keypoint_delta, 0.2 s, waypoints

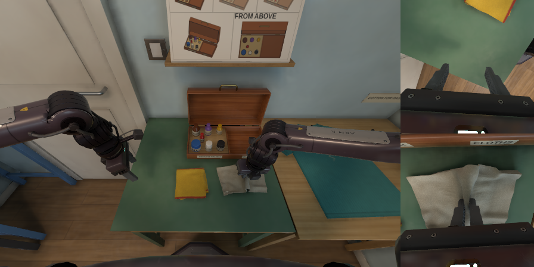R 194 596 293, -2 99 13, 100 1 7, 8. L -242 488 265, 13 99 5, 34 0 -94, 68. Base. Head 0 48. Camera 1432, 0 75 67, 100 0 0

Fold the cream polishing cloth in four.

R502470500500501497491501500 L500499499500501500500501500 B500500500
